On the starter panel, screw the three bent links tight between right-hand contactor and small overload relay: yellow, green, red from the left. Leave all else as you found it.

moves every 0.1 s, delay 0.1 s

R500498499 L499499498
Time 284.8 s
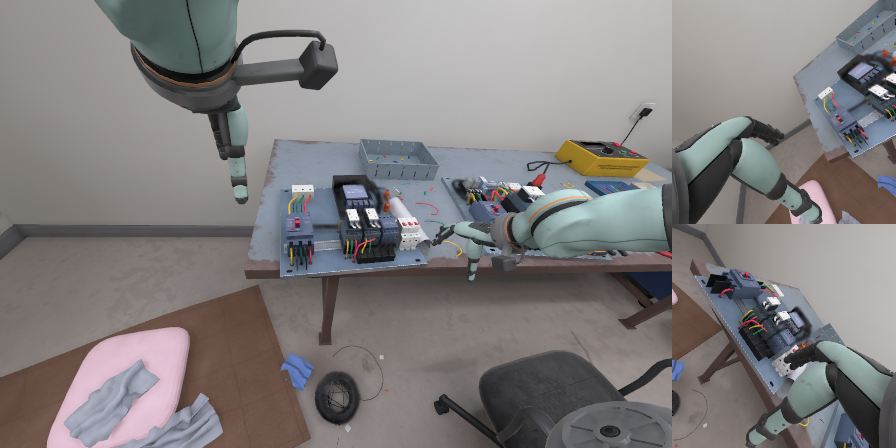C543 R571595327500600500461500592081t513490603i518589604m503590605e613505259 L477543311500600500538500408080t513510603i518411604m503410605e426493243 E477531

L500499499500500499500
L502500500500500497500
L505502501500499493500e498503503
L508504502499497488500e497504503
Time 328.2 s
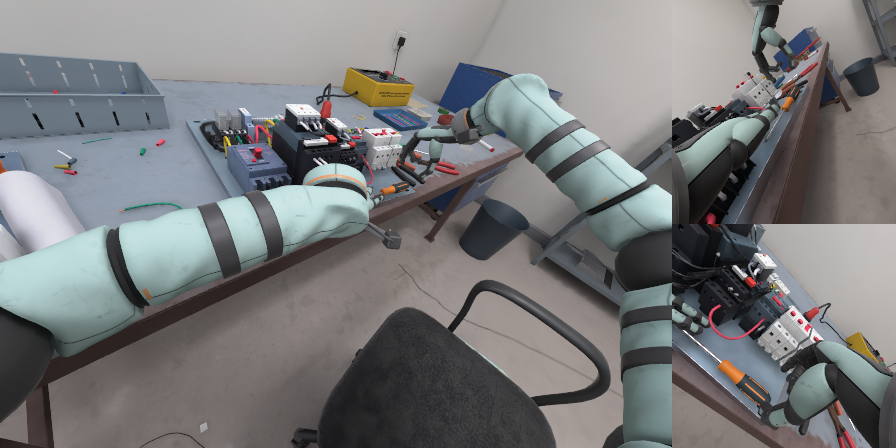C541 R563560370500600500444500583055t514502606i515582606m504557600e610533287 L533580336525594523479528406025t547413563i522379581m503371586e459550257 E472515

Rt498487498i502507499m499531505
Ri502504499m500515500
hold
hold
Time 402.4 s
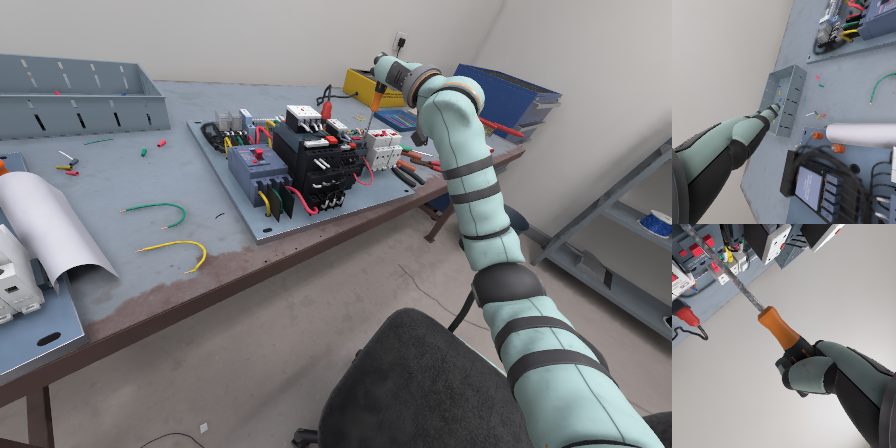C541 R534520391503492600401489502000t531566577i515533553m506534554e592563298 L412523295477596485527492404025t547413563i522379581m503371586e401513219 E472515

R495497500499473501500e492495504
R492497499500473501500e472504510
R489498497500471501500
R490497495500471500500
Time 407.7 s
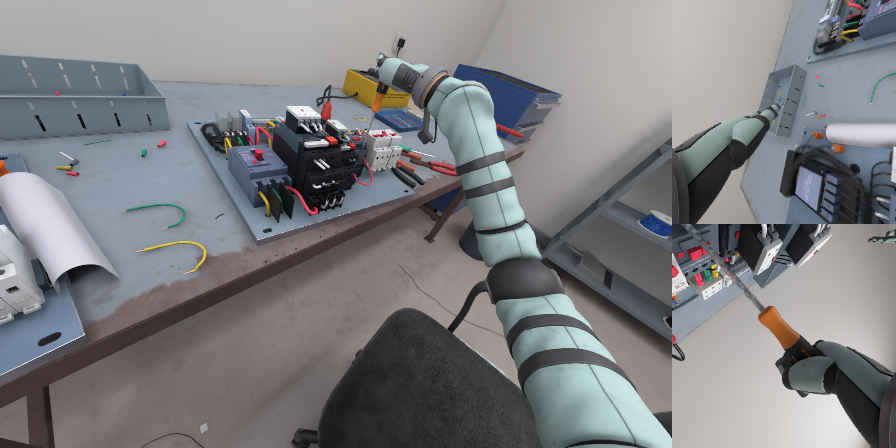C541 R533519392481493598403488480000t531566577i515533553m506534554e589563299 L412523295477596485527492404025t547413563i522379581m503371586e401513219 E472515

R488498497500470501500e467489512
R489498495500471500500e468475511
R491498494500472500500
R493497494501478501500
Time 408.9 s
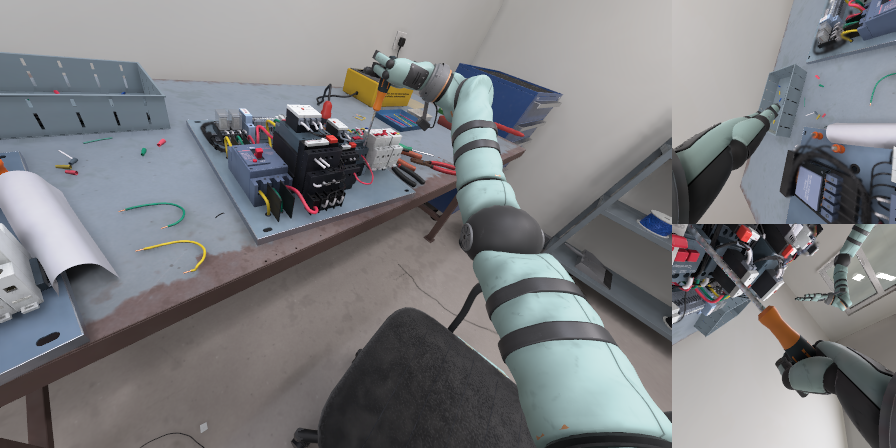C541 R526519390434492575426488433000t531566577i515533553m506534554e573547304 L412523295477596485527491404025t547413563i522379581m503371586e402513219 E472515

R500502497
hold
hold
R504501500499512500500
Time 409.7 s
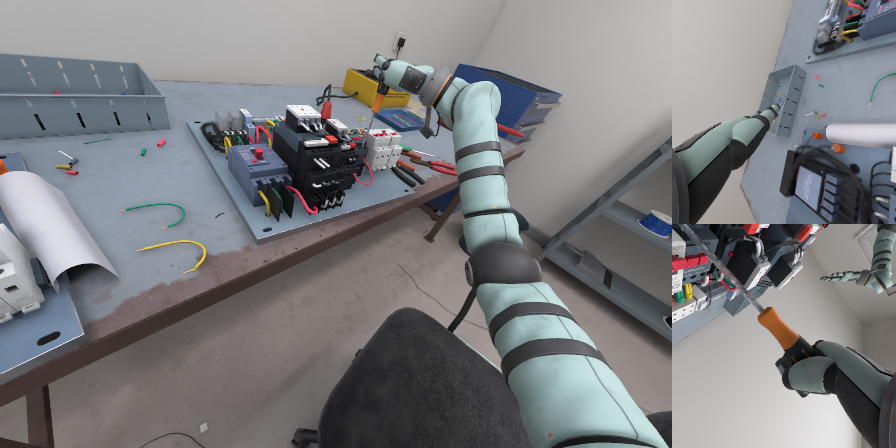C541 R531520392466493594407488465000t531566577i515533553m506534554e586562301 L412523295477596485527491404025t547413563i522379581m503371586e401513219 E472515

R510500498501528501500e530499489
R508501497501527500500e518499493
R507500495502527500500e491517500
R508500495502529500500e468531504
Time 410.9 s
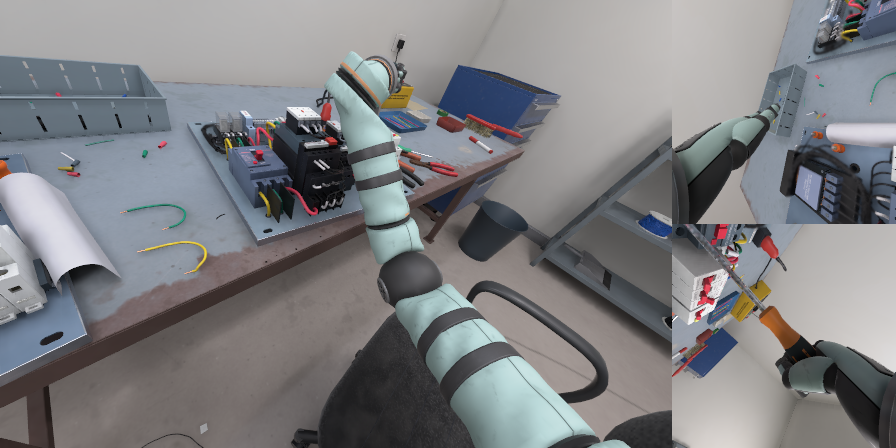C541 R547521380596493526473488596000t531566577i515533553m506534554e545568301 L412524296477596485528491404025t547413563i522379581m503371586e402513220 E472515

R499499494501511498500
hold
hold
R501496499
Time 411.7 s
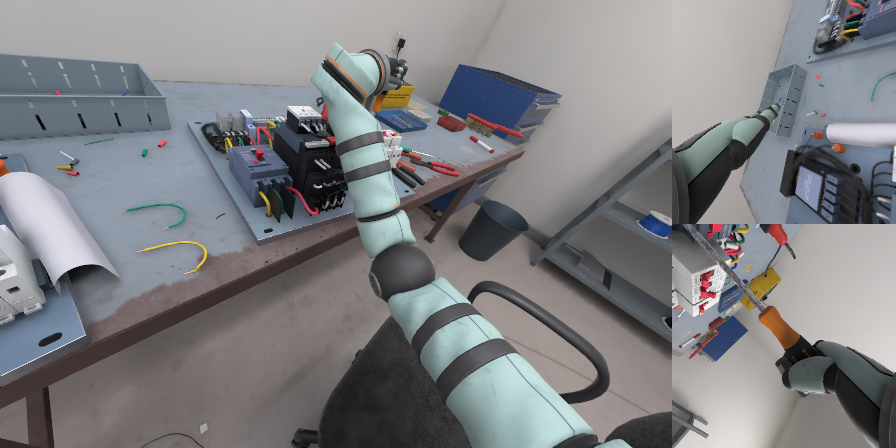C541 R546519383590492543456487589000t531566577i515533553m506534554e551571300 L412523295478596485527491404025t547413563i522379581m503371586e402513219 E472515

R494498513500452499500e556515500
R490498511500452499500e560504498
R488497509500453500500e564491497
R489497506500458501500
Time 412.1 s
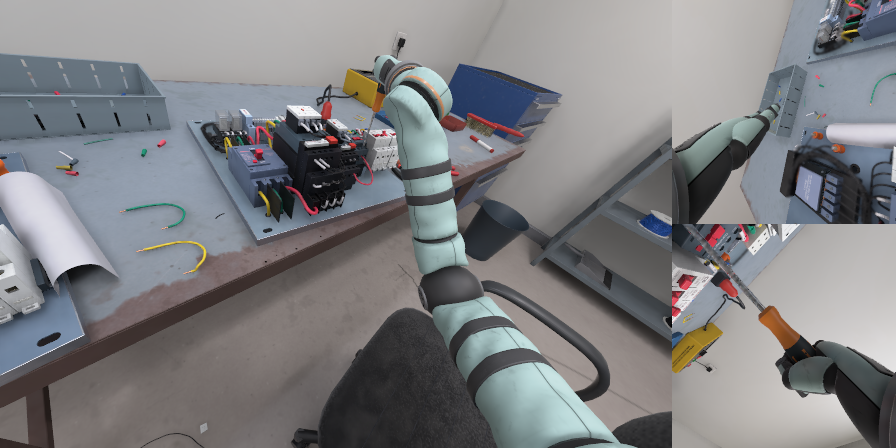C541 R540519390541492591409489540000t531566577i515533553m506534554e576573300 L412523295477596485527492404025t547413563i522379581m503371586e402513219 E472515

R490498503500464500500
R490499502500467500500e541467495
R493498501499469501500e519477498
R495497500499471501500e489494505
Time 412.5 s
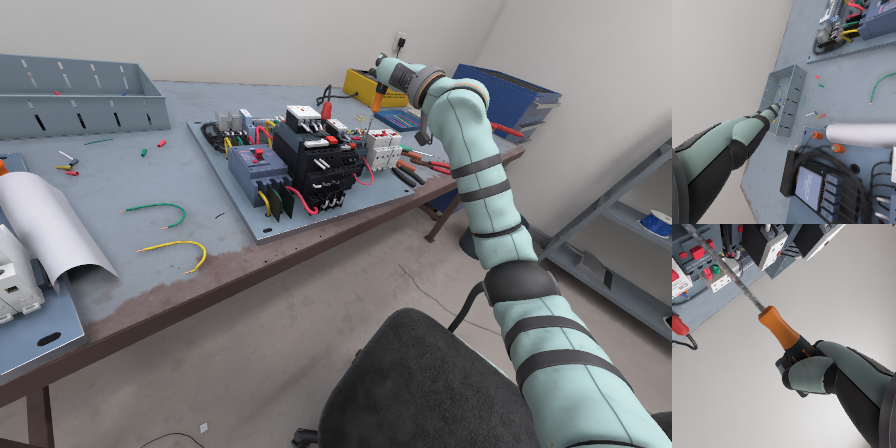C541 R534520392493492599401488492000t531566577i515533553m506534554e592563298 L412523295477596485527492404025t547413563i522379581m503371586e401513219 E472515

R492497499500471500500e470500511
R489498497500471500500e466492513
R489498496500472501500e468479512
R490496495500473501500
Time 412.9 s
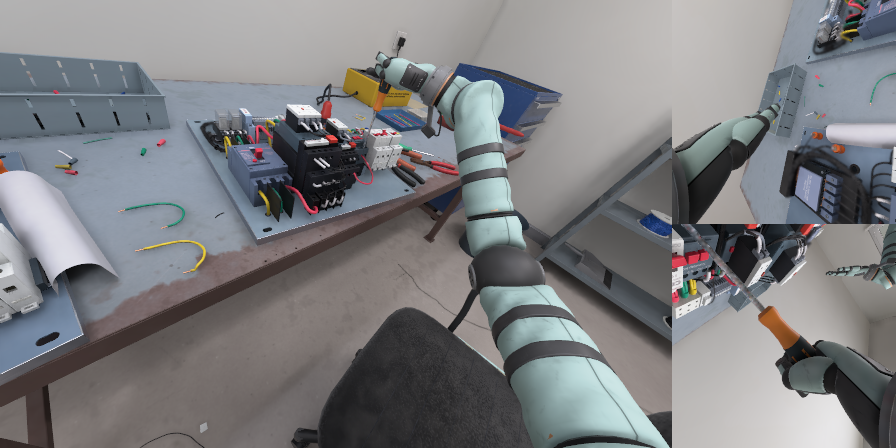C541 R529519391452492587413487452000t531566577i515533553m506534554e581559302 L412523295477596485527491404025t547413563i522379581m503371586e402513219 E472515

R492496493500476500500
R494498494500486500500
hold
hold
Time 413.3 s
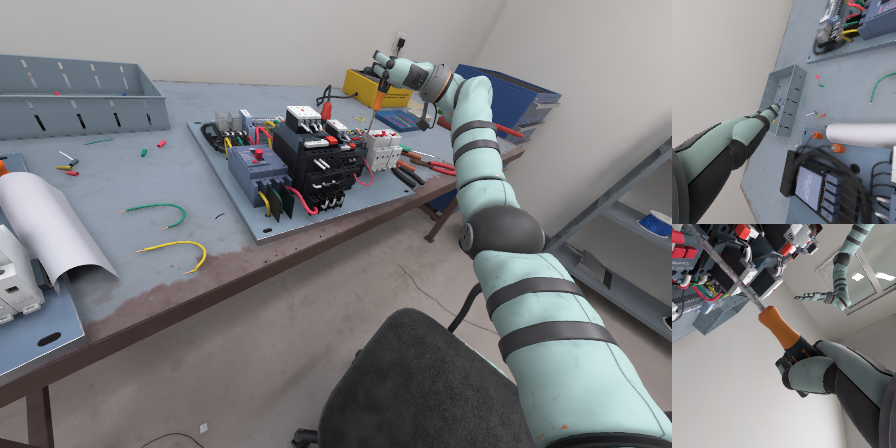C541 R526519390434491574427487433000t531566577i515533553m506534554e573546305 L412523295477596485527491404025t547413563i522379581m503371586e402513219 E472515

R501499497
hold
hold
R500501497
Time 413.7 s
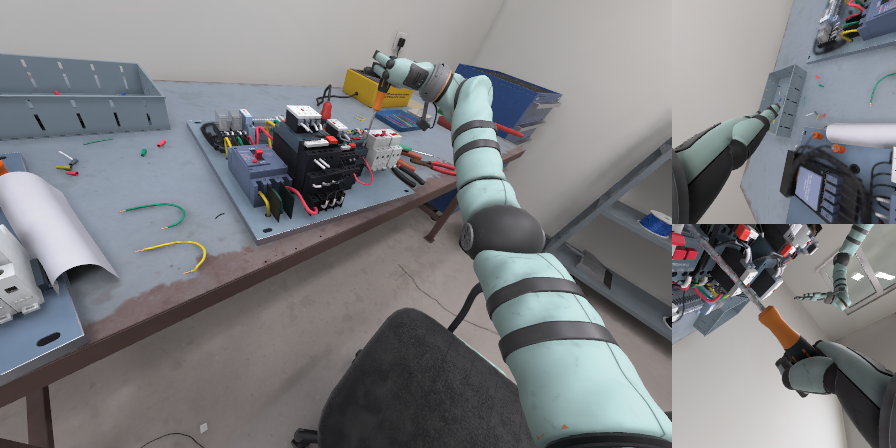C541 R526519390434492575427487433000t531566577i515533553m506534554e573547305 L412523295477596485527491404025t547413563i522379581m503371586e401513219 E472515

R500503497
R500504497
R500503497
R500503498
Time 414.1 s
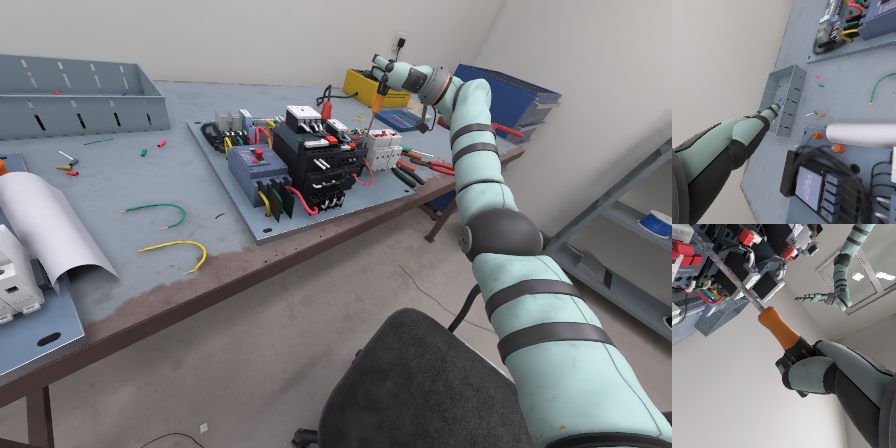C541 R526520390434492575427487433000t531566577i515533553m506534554e574548305 L412523295477596485528492404025t547413563i522379581m503371586e401513219 E472515

hold
hold
R504503501500512500500
R508503502500523500500
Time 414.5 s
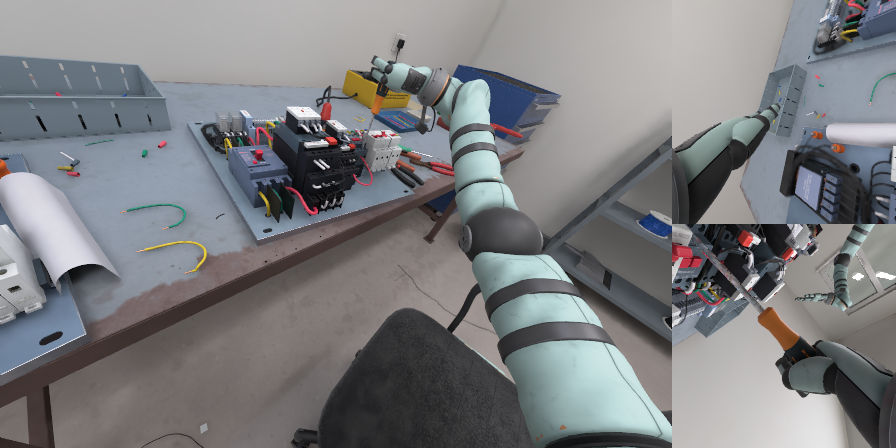C541 R527521391439493579422487439000t531566577i515533553m506534554e576553305 L412524296478596485527491404025t547413563i522379581m503371586e402513220 E472515

R510503501501526500500
R510503501502527501500
R509503500502527501500
R509503499501526500500e531500489
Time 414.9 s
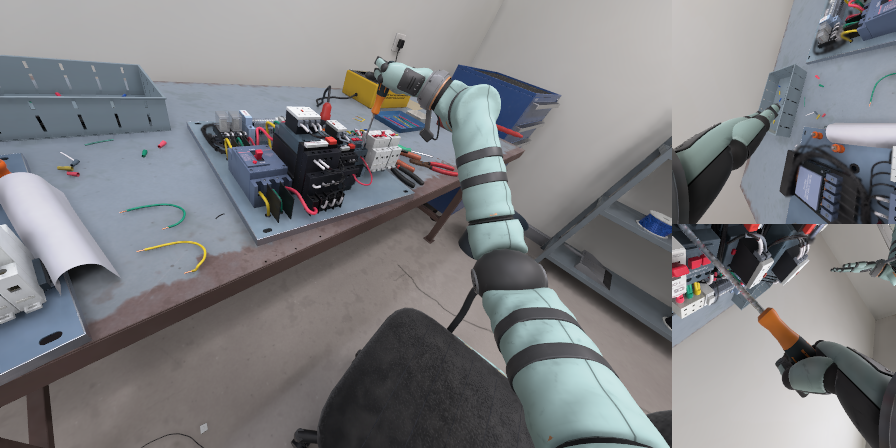C541 R532521392475494597404488474000t531566577i515533553m506534554e589563300 L412524296477596485528492404025t547413563i522379581m503371586e401513220 E472515

R508504498502525500500e523497492
R505503496503525500500e493520499
R506503495503528500500e462541504
R510503497502531500500e450541504
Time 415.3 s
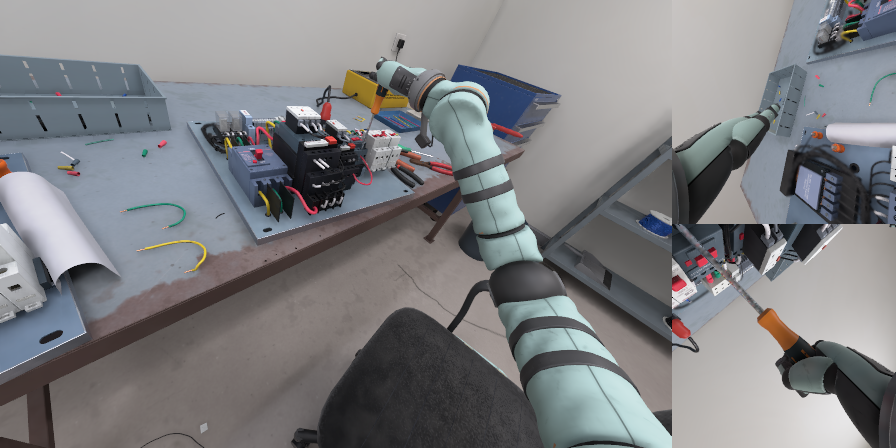C541 R536521391513493599401488512000t531566577i515533553m506534554e588569299 L412523296477596485528491404025t547413563i522379581m503371586e401513220 E472515

R513504495501537500500
R513504492502544500500
R512504488502549500500
R509504485502550499500
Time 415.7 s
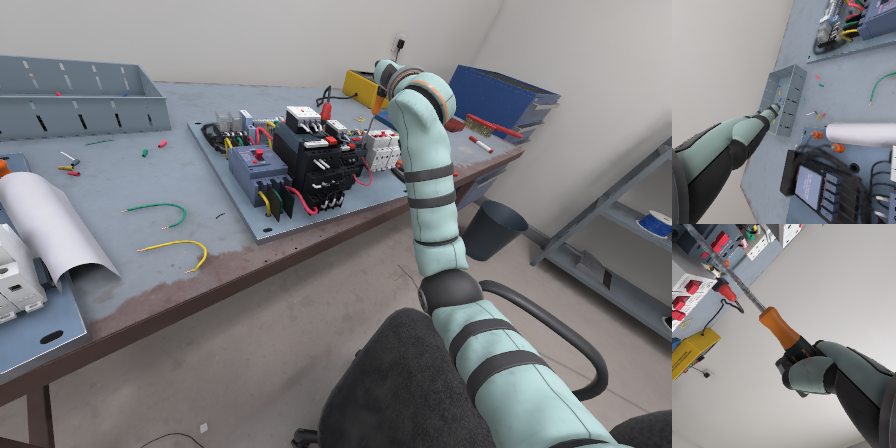C541 R544521388567494574426488566000t531566577i515533553m506534554e562577301 L412523296477596485528492404025t547413563i522379581m503371586e402513220 E472515

R505504484502549498500
R503504483502548498500
R500503487502535497500
R499502493
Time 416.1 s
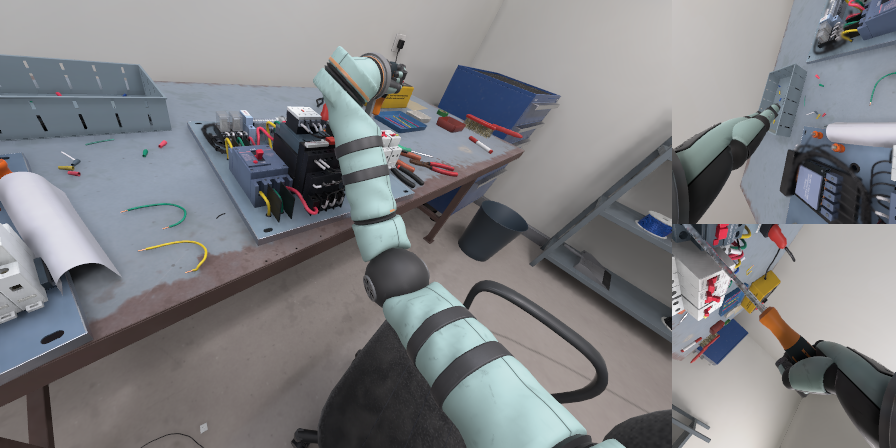C541 R547521379598494520479487597000t531566577i515533553m506534554e541568300 L412524296478596485528492404025t547413563i522379581m503371586e402513220 E472515

R501503498500504497500
hold
hold
R501499501
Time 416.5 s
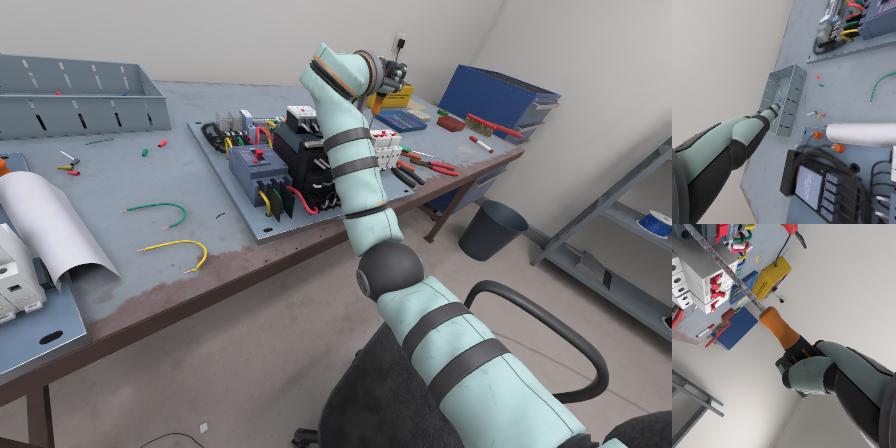C541 R547521378598493517483487598000t531566577i515533553m506534554e540567299 L412523295477596485528492404025t547413563i522379581m503371586e402513220 E472515

R501495502500497498500
R501495507500481499500
R500496512500463499500e538526501
R498497513500454499500e550526501
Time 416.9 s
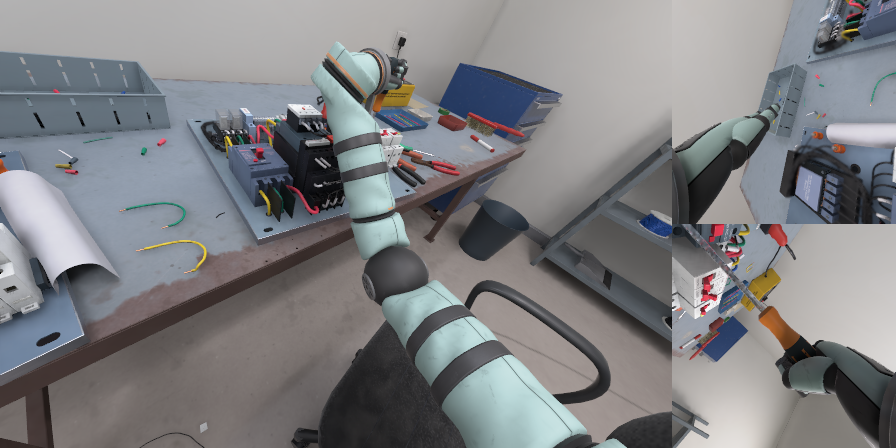C541 R546520382590492543456487589000t531566577i515533553m506534554e548572299 L413523295478596485527491404025t547413563i522379581m503371586e402513219 E472515

R495498513500453499500e554517501
R491499512500452500500e559506501
R488498510500453500500e564493499
R489497506501457500500e562482498
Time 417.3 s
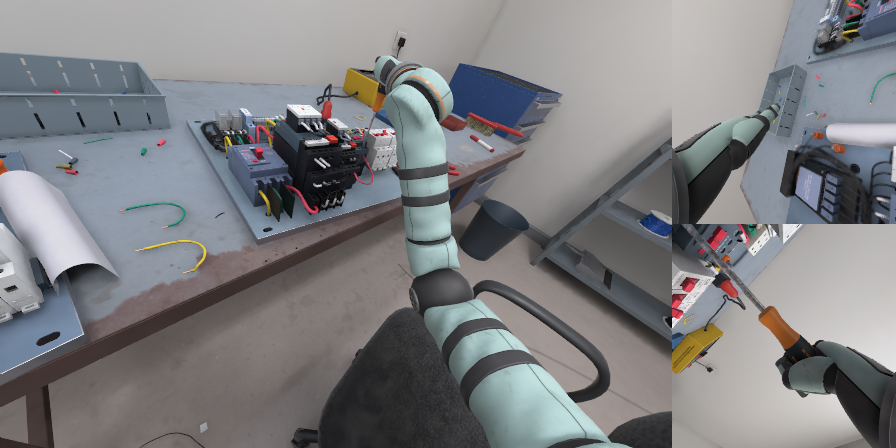C541 R540520389541492591409488540000t531566577i515533553m506534554e573576299 L412523295477596485527491404025t547413563i522379581m503371586e402513219 E472515

R490498503500462500500e555474497
R490500503499465500500e541470497
R492499502499467501500e512480502
R492498501499468501500e482492508
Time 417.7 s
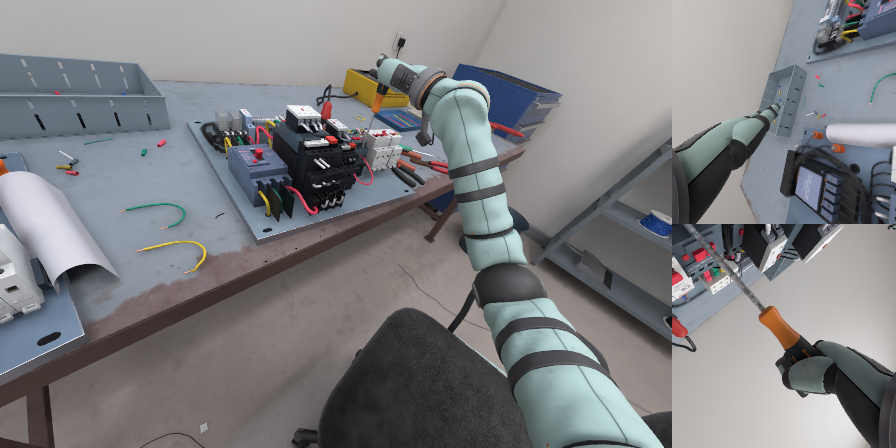C541 R534520392490493599401488489000t531566577i515533553m506534554e589566299 L412523295477596485527492404025t547413563i522379581m503371586e401513219 E472515

R489498499500467500500e468489512
R488497496501469500500
R490497494501471501500
R491497495500473500500
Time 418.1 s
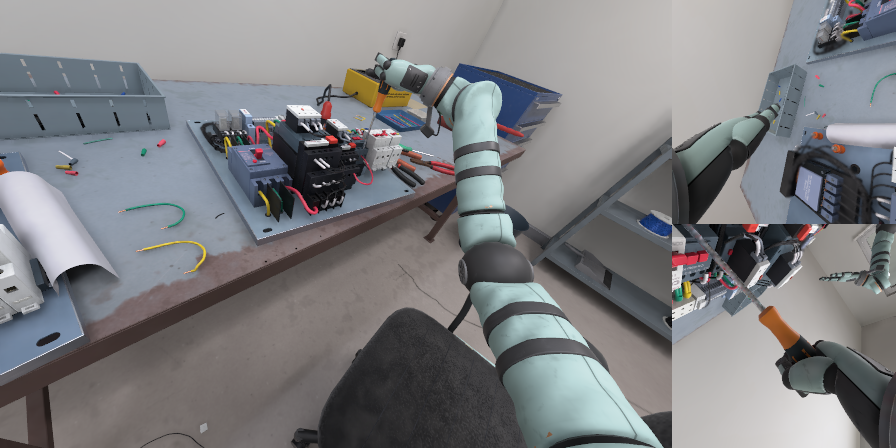C541 R528520391447492584417487446000t531566577i515533553m506534554e577558303 L412523295477596485527491404025t547413563i522379581m503371586e402513219 E472515

R493498495500482500500
hold
R500499496
hold
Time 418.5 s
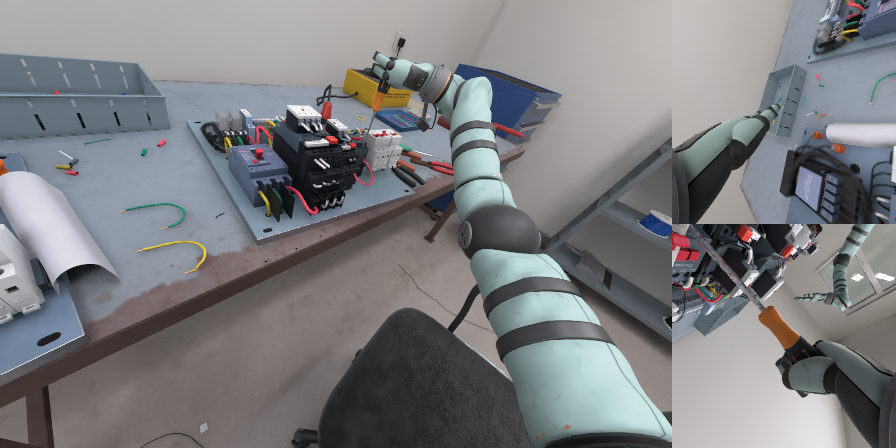C541 R526519390434491574427487433000t531566577i515533553m506534554e572547305 L412523295477596485527491404025t547413563i522379581m503371586e402513219 E472515

hold
hold
hold
R499499498
R499500498
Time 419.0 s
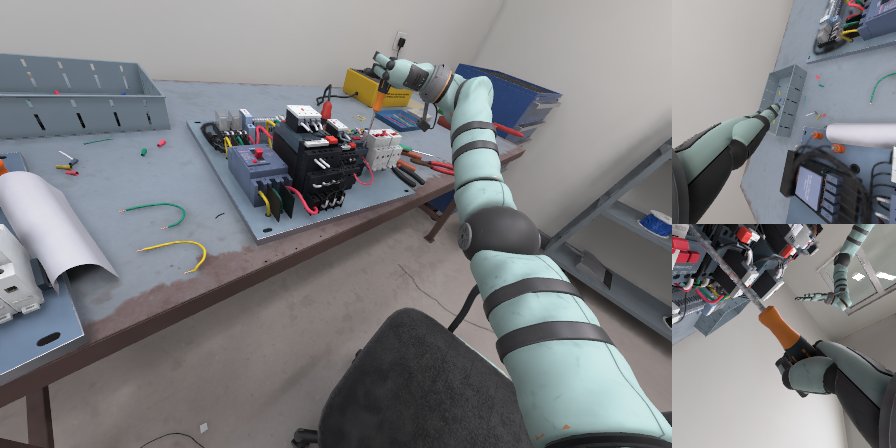C541 R526519390434492575426487434000t531566577i515533553m506534554e572547305 L412523295477596485527491404025t547413563i522379581m503371586e402513219 E472515

R499501497
R500503497
hold
hold
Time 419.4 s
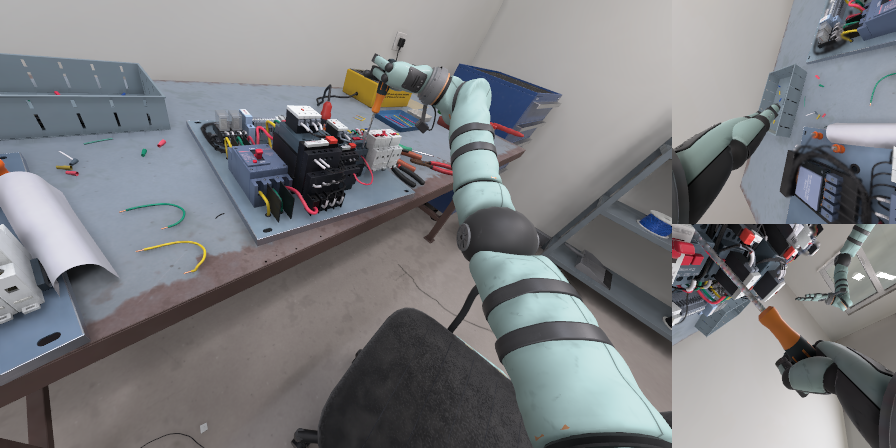C541 R526520390434492575426487434000t531566577i515533553m506534554e572548305 L412523295477596485527492404025t547413563i522379581m503371586e401513219 E472515

hold
R504501500500511500500
R508501501500523500500
R510502501501527500500
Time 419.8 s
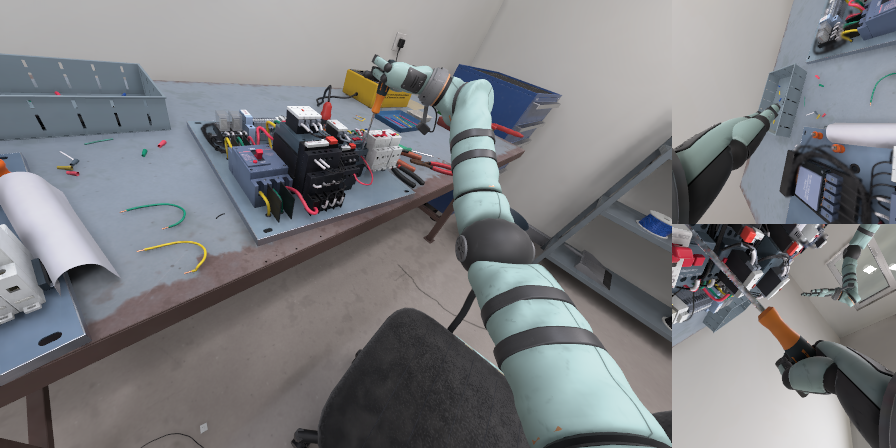C541 R528520391447493585416488447000t531566577i515533553m506534554e578558303 L412523295477596485527491404025t547413563i522379581m503371586e402513220 E472515

R510502500501528501500
R510502500501530500500
R510502499501531500500e528507490
R509502497502530500500e513509494
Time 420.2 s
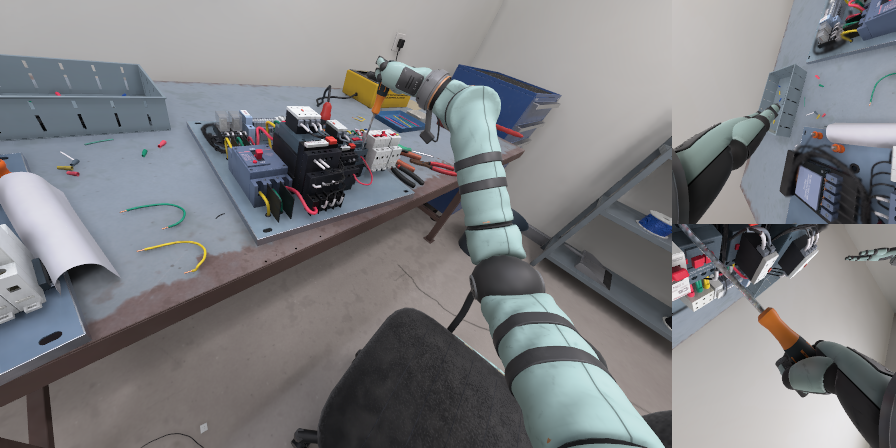C541 R534521392488495599402488487000t531566576i515533553m506534555e590565299 L412523295477596485527491404025t547413563i522379581m503371586e402513220 E472515

R508501495503531500500
R509501496503533500500
R512501495502538500500
R514502492501545500500
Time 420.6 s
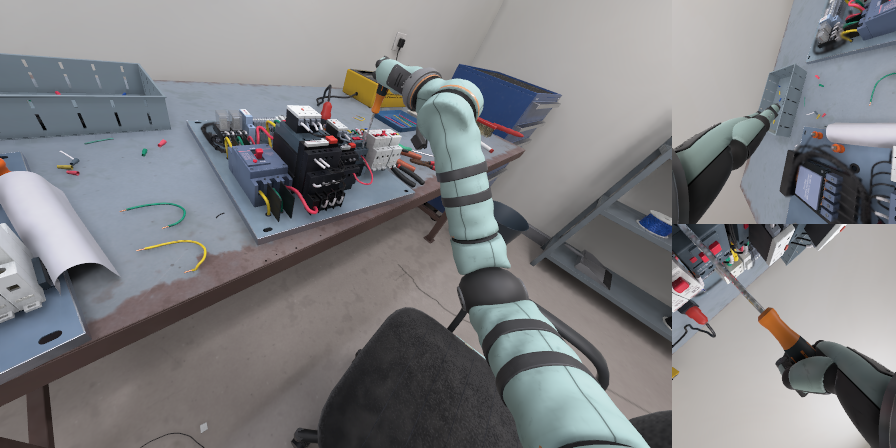C541 R539520390533493594406488533000t531566576i515533554m506535555e578574300 L412523295477596485527491404025t547413563i522379581m503371586e402513220 E472515

R513502488502549500500
R510502485502550499500
R507502483501551499500
R504502482501551499500
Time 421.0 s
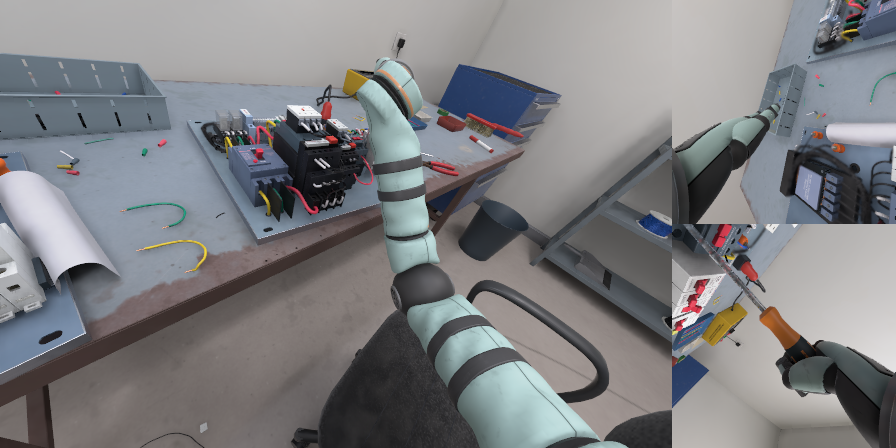C541 R546521384586494550450488585000t531566576i515533554m506535555e551574300 L412523295477596485528492404025t547413563i522379581m503371586e402513220 E472515

R500501484502540497500
R499501491501520497500
R501501497
hold
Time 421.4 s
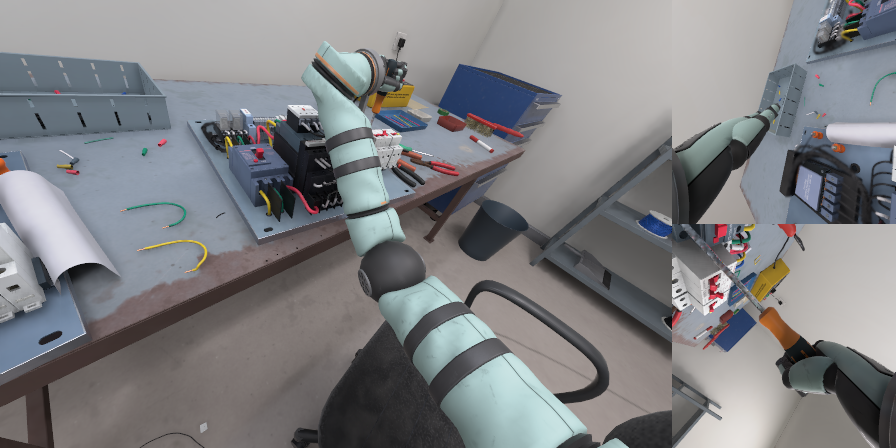C541 R547520378598493518481487597000t531566576i515533553m506535555e541567299 L412523295477596485527491404025t547413563i522379581m503371586e402513220 E472515

R501501499500502498500
hold
hold
R501494501500496498500
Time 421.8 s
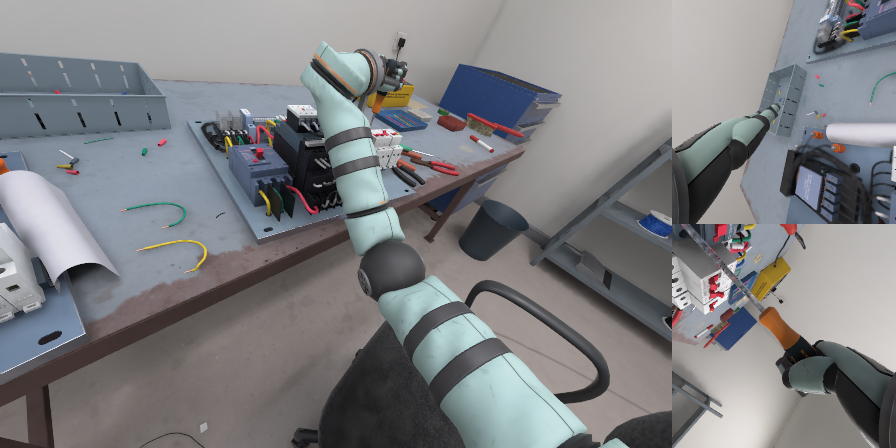C541 R547520378598493517482487597000t531566576i515533553m506535555e541567299 L412523295477596485527492404025t547413563i522379581m503371586e402513220 E472515

R501489503500490498500
R502489505500480499500
R501492507500471500500
R500494508500467500500
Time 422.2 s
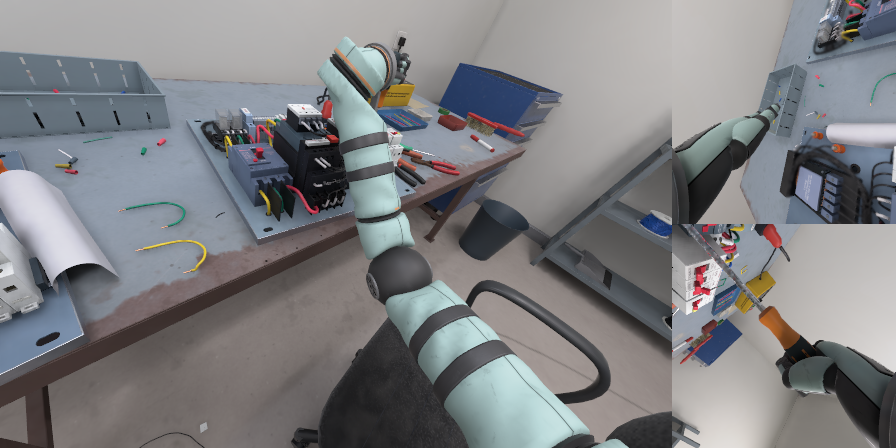C541 R546517382589492545455487588000t531566576i515533553m506534554e548572299 L413523295477596485527492404025t547413563i522379581m503371586e402513219 E472515

R498495508500466500500e536512501
R496495508500466500500e540506502
R495495507500466500500
R493496505500466500500
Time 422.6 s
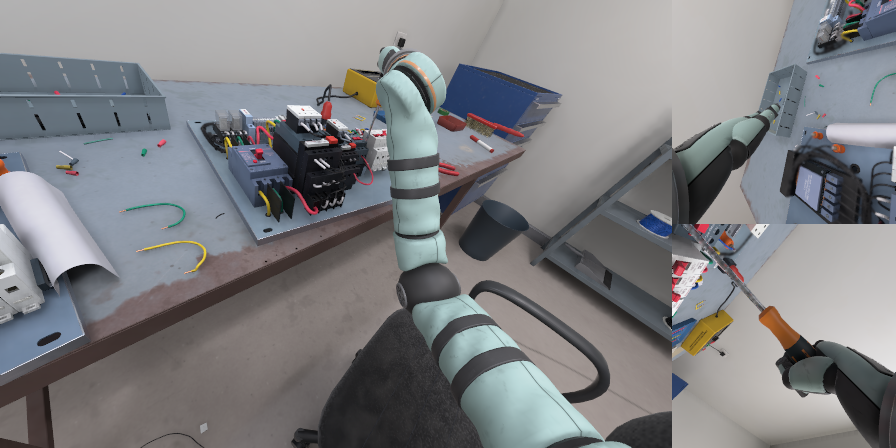C541 R543516387556492582418487555000t531566576i515533553m506534554e564575300 L412523295477596485527491404025t547413563i522379581m503371586e402513219 E472515

R491497504500466500500
R490498502500465500500
R490498501499465500500e544479497
R491498500499465500500e532476498
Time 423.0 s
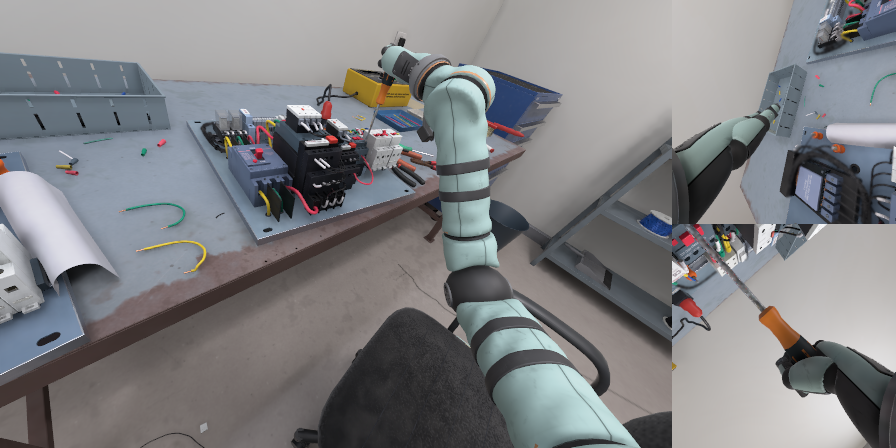C541 R536515389509492599401488508000t531566576i515533553m506534554e583570299 L412523295477596485527491404025t547413563i522379581m503371586e401513219 E472515

R491498499499466500500e513479501
R490497498499466500500e491483506
R489496496500466500500
R488496493500465501500
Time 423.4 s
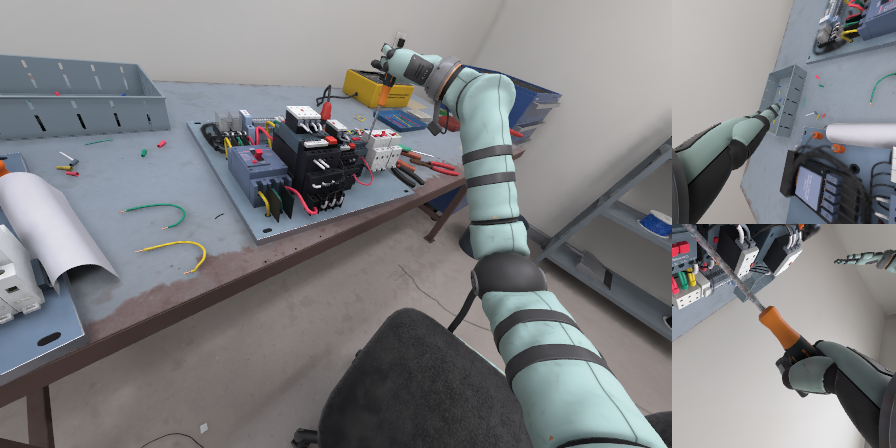C541 R531515388460493591409488460000t531566576i515533553m506534554e583561301 L412523295477596485527491404025t547413563i522379581m503371586e401513219 E472515

R488496491500467501500
R492496492500480501500i504505501
R496497494500493500500i505508502
Ri505509503
